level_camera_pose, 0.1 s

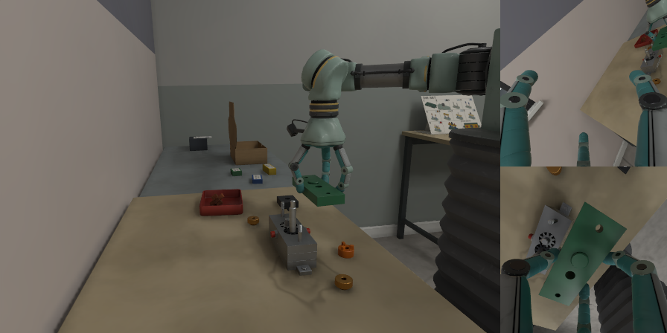R 154 208 694, 1 100 0, 99 -1 17, 68, tips 0 -48 147, 32 20 146, -34 21 146. L 271 12 213, -89 11 44, 46 21 86, 142, tips 0 82 147, 71 -41 147, -71 -41 147. Base. Camera 337, 0 23 97, 100 2 0
R538552424501600500599499517068t500500500i500500500m500500500 L568503303411511544546521586142t500500500i500500500m500500500 B500500500

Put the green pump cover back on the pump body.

R527546415500600500599500517053t500520496i495486497m503487498
